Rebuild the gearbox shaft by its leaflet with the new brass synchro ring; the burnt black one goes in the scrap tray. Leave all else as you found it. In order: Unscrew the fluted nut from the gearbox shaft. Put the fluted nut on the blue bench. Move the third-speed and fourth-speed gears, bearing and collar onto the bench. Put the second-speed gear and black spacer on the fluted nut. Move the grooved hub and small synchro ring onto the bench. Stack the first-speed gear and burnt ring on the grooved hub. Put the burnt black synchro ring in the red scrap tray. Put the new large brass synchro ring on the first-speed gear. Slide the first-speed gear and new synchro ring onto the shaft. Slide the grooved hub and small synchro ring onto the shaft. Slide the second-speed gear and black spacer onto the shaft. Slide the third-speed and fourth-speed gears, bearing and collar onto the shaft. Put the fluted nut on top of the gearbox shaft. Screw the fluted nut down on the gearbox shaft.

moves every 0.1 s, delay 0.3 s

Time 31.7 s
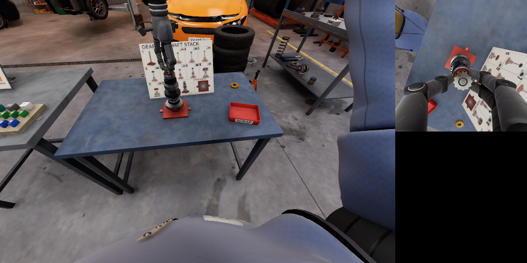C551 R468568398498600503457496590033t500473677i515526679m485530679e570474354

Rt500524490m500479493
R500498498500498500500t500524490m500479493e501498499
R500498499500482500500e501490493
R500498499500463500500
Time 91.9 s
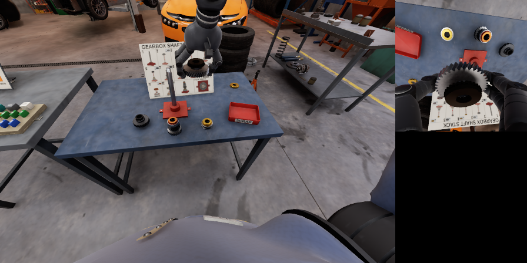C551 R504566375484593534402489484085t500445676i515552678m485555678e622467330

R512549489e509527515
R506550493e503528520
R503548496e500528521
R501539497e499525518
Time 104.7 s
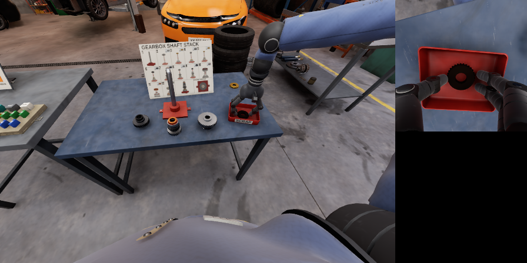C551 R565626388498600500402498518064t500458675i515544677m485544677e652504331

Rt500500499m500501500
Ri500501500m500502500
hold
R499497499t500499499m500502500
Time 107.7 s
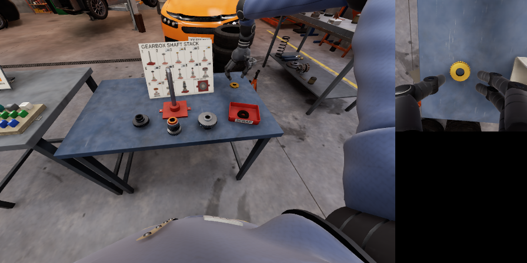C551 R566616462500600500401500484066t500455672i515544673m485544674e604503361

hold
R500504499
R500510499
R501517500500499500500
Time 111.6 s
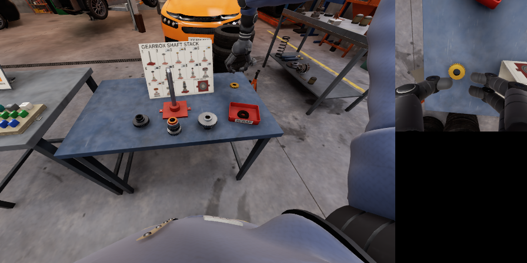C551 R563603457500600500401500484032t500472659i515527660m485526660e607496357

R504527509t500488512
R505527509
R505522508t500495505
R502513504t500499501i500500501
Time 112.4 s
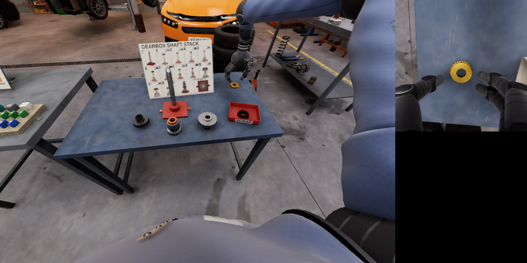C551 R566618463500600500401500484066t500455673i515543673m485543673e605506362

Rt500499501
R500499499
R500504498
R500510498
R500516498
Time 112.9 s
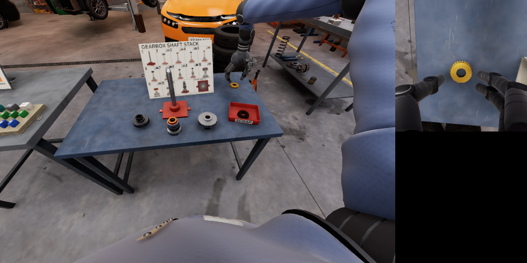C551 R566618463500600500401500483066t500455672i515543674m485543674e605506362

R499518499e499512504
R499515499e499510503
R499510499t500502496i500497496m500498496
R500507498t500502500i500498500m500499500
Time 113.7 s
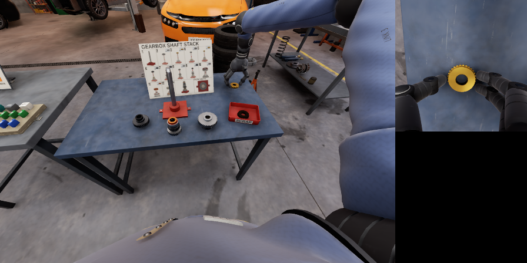C551 R567628463500600500401500484062t500457671i515541672m485541672e606511364

Rt500511499i500494500m500494500
R499509499t500511499i500494500m500494500
Rt500510497i500493498m500494498
Ri500493498m500494498
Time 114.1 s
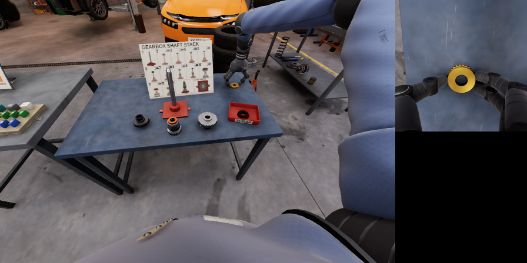C551 R567629464501600500401501483053t500461667i515537669m485537669e606512365

Ri500493497m500494497
Rt500509496
hold
R499507498i500492497m500493497
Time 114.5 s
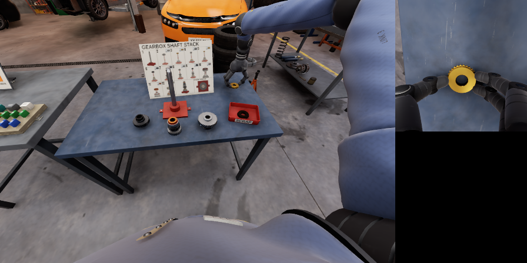C551 R567629464501600500401501483051t500463665i515537667m485536667e606512365

hold
hold
R499502498
R499499498
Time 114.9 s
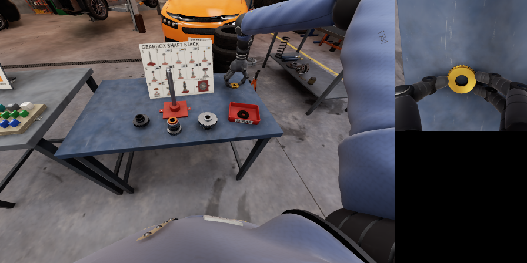C551 R567630463500600500401500484051t500463664i515537665m485536665e606512365

R499496498
R499494498
R499491498t500510496i500492497m500493497
R499488499
R499487499
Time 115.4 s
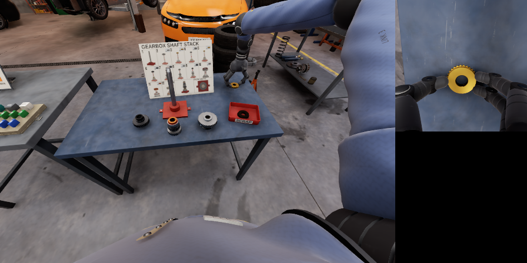C551 R567629463501600500401501483051t500463664i515537666m485535666e606512364

R499488499
R499488499
R499488499
R499491499
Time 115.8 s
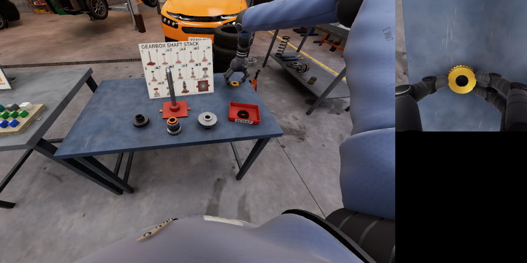C551 R566626463500600500401500483051t500463664i515537665m485536665e606509363

hold
hold
hold
R500493499
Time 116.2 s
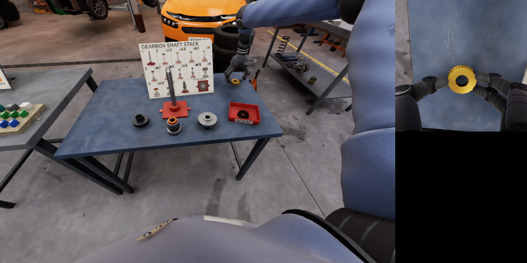C551 R566623463500600500401500483051t500463664i515537665m485536665e606508363

R500486498
R499474498e495489498
R498465496e494484496
R495462491e496482494
R491464485e501483492
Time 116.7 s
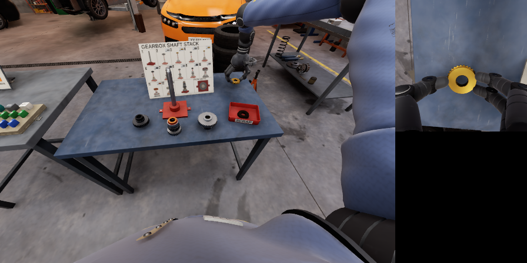C551 R567619462500600500401500484051t500463663i515537665m485536665e606505361

R486470476e507484490
R482477467e512486488
R476486458e516490487
R473492453e518494488
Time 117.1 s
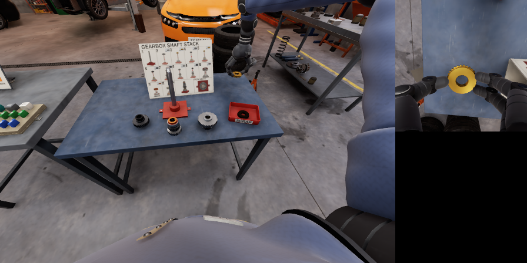C551 R564605458500600501401500484051t500463663i515537665m485536665e608496357

R471495450e517495489
R472497449e516496490
R471497449e513497491
R471497449e511498493
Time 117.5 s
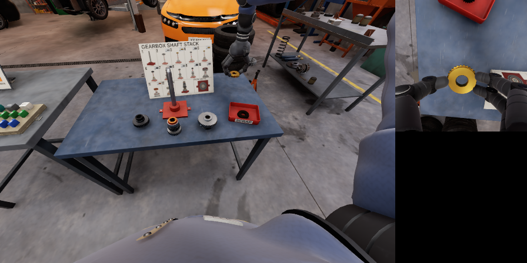C551 R554600441501600501401501484051t500463663i515537665m485536665e616491351

R471497449e508498494
R471497449e502489492
R471497449e497482491
R471496449e497486493
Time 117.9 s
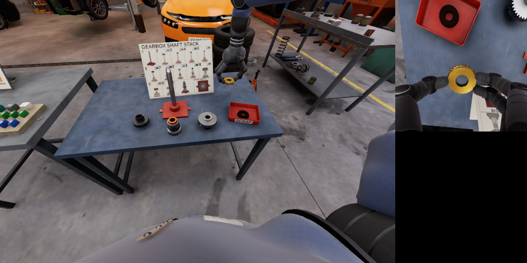C551 R543600420501600501401501484051t500463663i515537665m485536665e621489347

R471497449e499493496
R472498449e498497499
R471497449e496497501
R471498450e493497502
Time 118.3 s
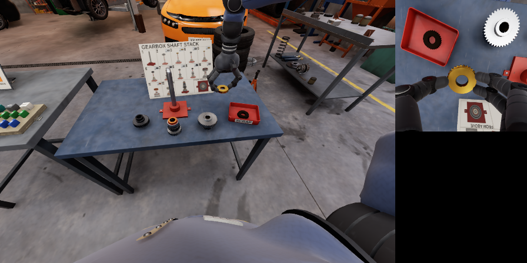C551 R531599400501600501401501484051t500463663i515537665m485536665e620482343

R473500453e491498503
R477502460e491500504
R483505471e493503506
R489508481
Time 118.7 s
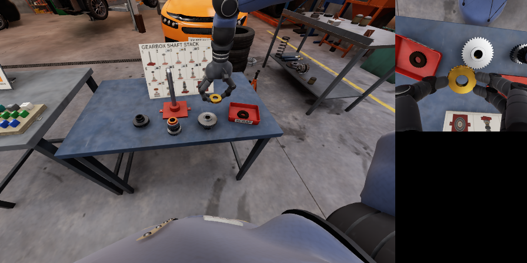C551 R520599379501600501401501484051t500463663i515537665m485536665e617480344

R494505490
R497501497
R498499499
hold
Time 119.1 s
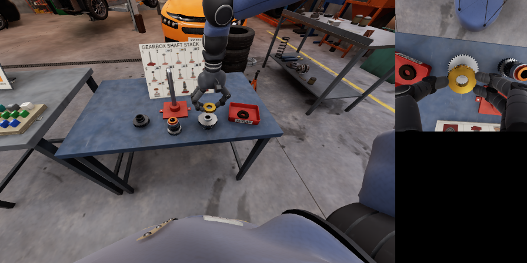C551 R514602368501600500401501484051t500463663i515537665m485536665e614480346

hold
hold
R499503499
R499508500
R499517500
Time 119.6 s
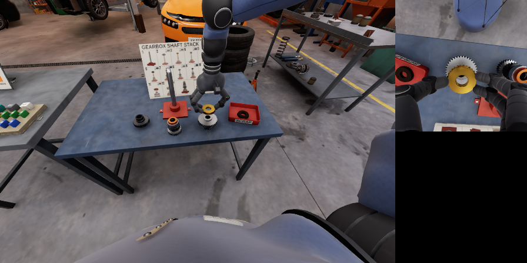C551 R514602368500600500401500484051t500463663i515537665m485536665e614481346

R499521501
R499519500e498512508
R499513500e499508505
R499508499e500506503
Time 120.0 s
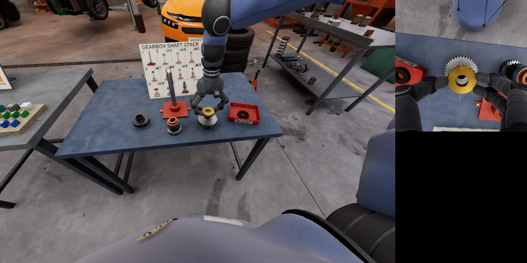C551 R514609369500600500401500484051t500463663i515537665m485536665e613485349

R499506499t500507497i500494498m500495498
R499503499t500502499i500498499m500498499
Rt500499501i500501501m500501501
R500496499t500499503i500502504m500502504
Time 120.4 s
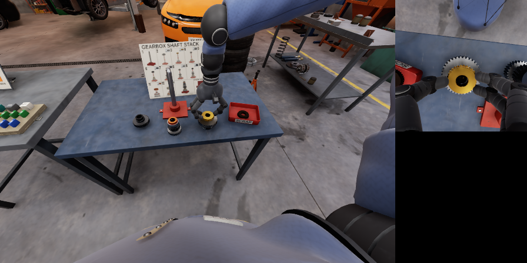C551 R514614369500600500401500484051t500463663i515537665m485536665e612487351

R500494499t500500502i500500501m500500501
R499493499t500500502i500500502m500501502
R499493499t500496506i500503506m500503506
R499495499t500496506m500504506
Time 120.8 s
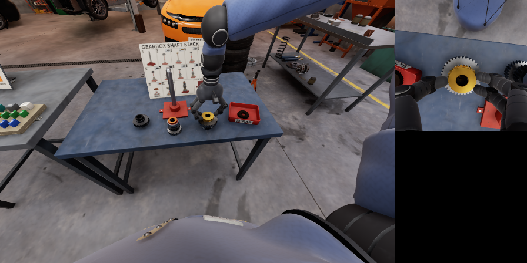C551 R514613369500600500401500484054t500462666i515539668m485538668e613487350

Rt500496504i500503504m500503504
Rt500498501m500502501
Rt500498500
R499498499
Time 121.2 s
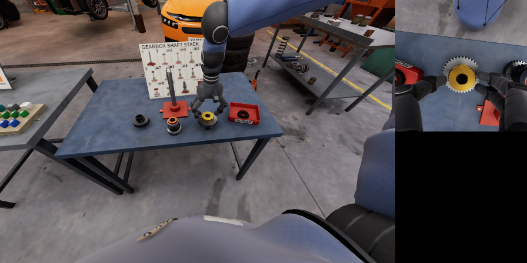C551 R514612369500600500401500484062t500457672i515543673m485542673e613486350

R499493499t500499500
R499488499501500500500t500496505i500504505m500504505
R500481498504501501500t500488505i500512505m500513505
R500478497507501503500t500481503i500519503m500519503
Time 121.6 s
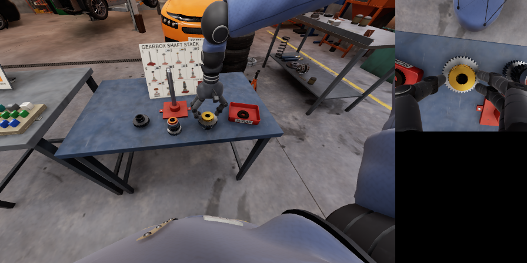C551 R514611369500600500401500484065t500456672i515543673m485543673e613486349

R500482496511501506500t500481501i500519501m500519501e521493483
R500488497514500507500t500487500i500513500e523497484
R500493497515500507500
R499497497514501507500
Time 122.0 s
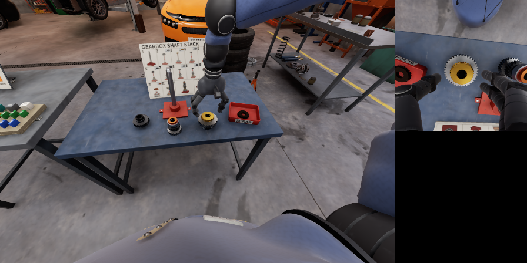C551 R514604369496599510401497485102t500437677i515561678m485561678e618482344

R499503497512501506500
R499508497509500505500
R499507498505500503500
hold
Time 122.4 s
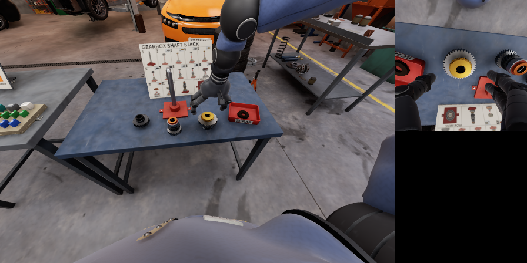C551 R513603368487595529402491484113t500431677i515567678m485567678e625483341

R499500499
hold
hold
hold
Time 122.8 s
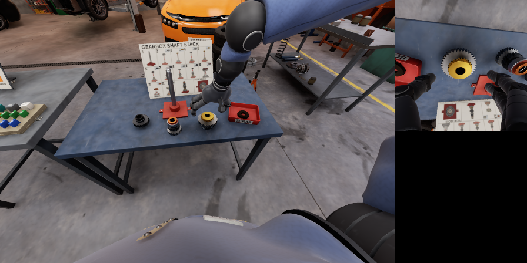C551 R513605368484593533402489484114t500431677i515567678m485567678e627485341

Rt500498500i500502500m500502500
Rt500493501i500507501m500507501
Rt500487502i500512501m500512501
Rt500484501i500513501m500513501
Rt500486499i500515499m500515499
Rt500491499i500511499m500511499
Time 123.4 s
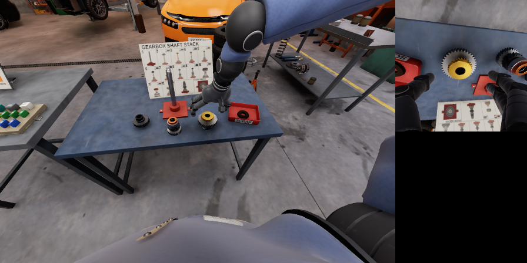C551 R513605368484593533402489484129t500424678i515575679m485575679e627485341

Rt500495499
hold
hold
R499505499t500508500i500491500m500492500
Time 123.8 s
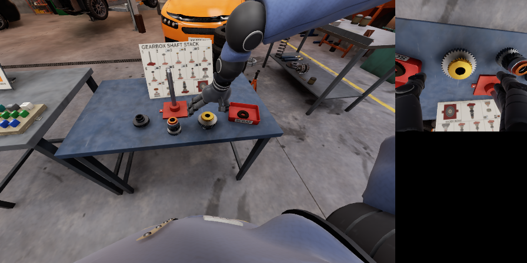C551 R513605368484593533402489484152t500409677i515590678m485590678e627485341

R499512499t500512500i500488500m500488500
R499524499t500510499i500490499m500489499e497515511
R500531499t500508499i500490499m500490499e496519513
R500530498t500507500i500489500m500489500
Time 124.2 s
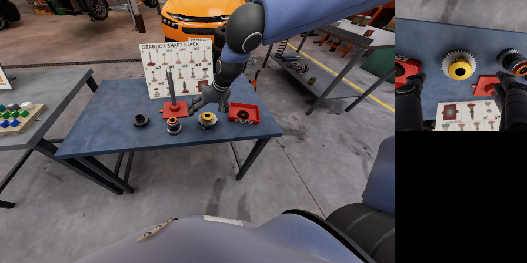C551 R513607368484593533402489484144t500416678i515582679m485582679e626487343

R500523498t500507500i500488500m500488500
R500515499t500506500i500495500m500495500
R499510499t500507500i500496500m500495500
Rt500507500i500497500
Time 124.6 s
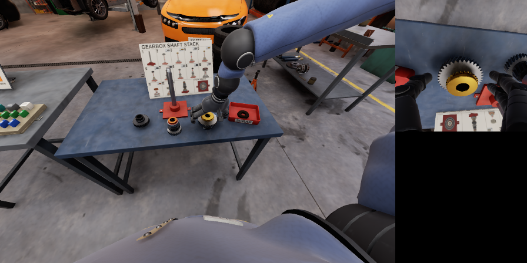C551 R514620368484593533402489484120t500426677i515569678m485569678e624494348

Rt500502500i500494500m500494500
Ri500498500m500499500
Rt500507500i500491500m500492500
Rt500511500i500488500m500488500
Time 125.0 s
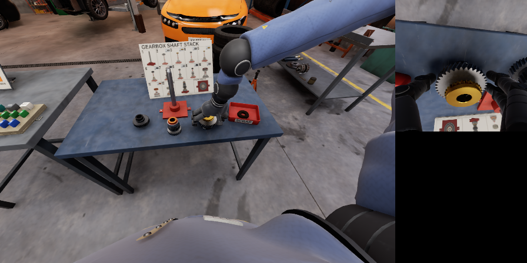C551 R514623368484593533402489484108t500433677i515564678m485563678e624496349

Rt500511500i500488500m500488500
Rt500508500i500489500m500501500
R500499499t500498500i500497500m500497500
Rt500509500i500490500m500488500
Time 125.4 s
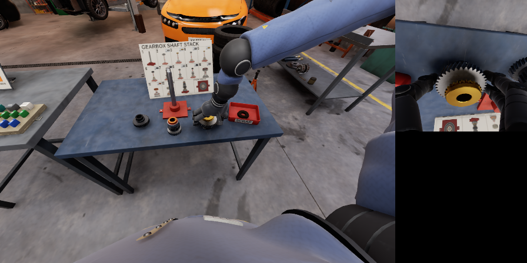C551 R514623368484593533402489484091t500442677i515554678m485555678e624496350

Rt500520498i500483498m500480498
Rt500524498i500480498m500478498
Rt500526497i500477497m500475497
Rt500526497i500477497
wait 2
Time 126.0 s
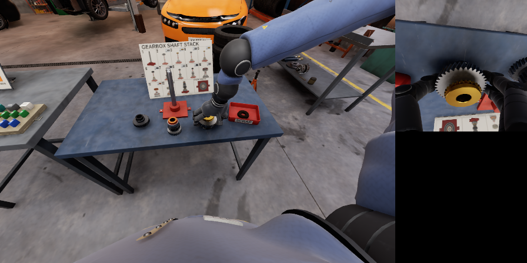C551 R514623368484593533402489484087t500443677i515552678m485554678e624496349

R500493499
R500485499
R499470499e506481486
R498455499
R498441498
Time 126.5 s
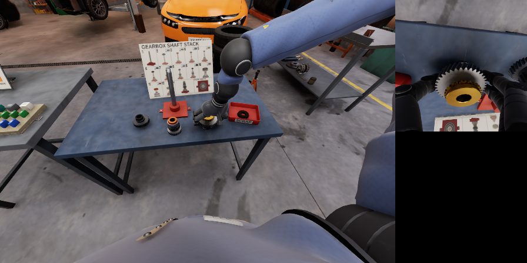C551 R514621368484593533402489484087t500444677i515552678m485554678e624496348

R499436498e512470471
R498436499e510469470
R497437500e508471471
R492438503e503474475
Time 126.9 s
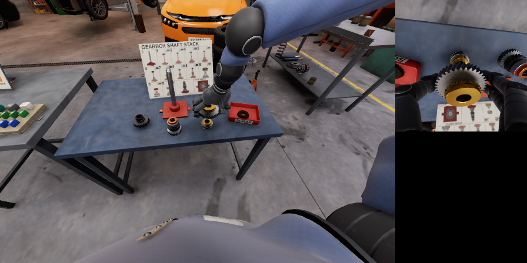C551 R514601368484593533402489484087t500444677i515552678m485554678e628483339

R486439508e496475481
R477445514e485476489
R469452519e475479498
R460465524e464484509
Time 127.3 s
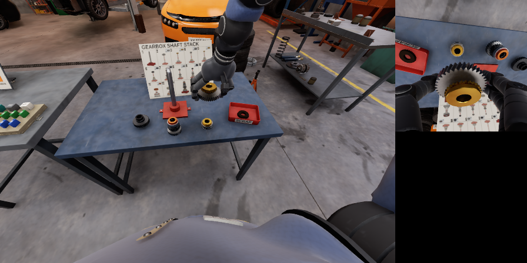C551 R511577370484593533402489484087t500444677i515552678m485554678e628471329

R455477528e458488516
R452490530e454494521
R452496531e453499523
R452499530e453502523
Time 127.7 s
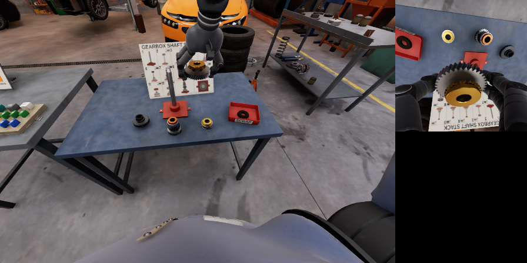C551 R496563380485593532402489484087t500444677i515552678m485554678e614463332

R454499529e455503520
R461499523e463504516
R472498517e473505512
R484496508e486503506
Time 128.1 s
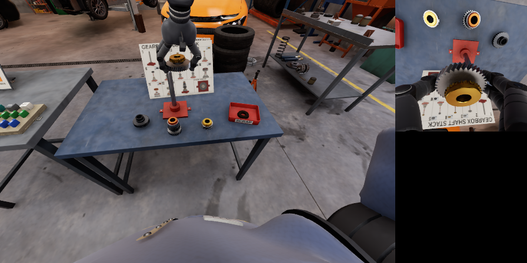C551 R476564393485594532402490484087t500444677i515552678m485554678e593463341

R494495502e496503503
R499495499e500502501
Re501502501
hold
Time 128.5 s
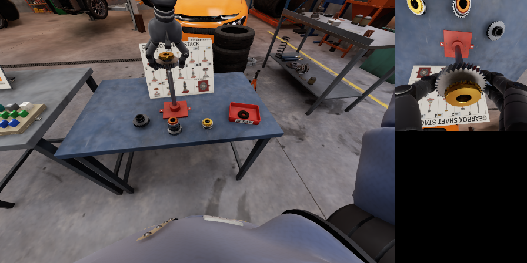C551 R469564398485593533402489484087t500444677i515552678m485554678e586463344

hold
R498502498
R498507498501500500500
R499511498
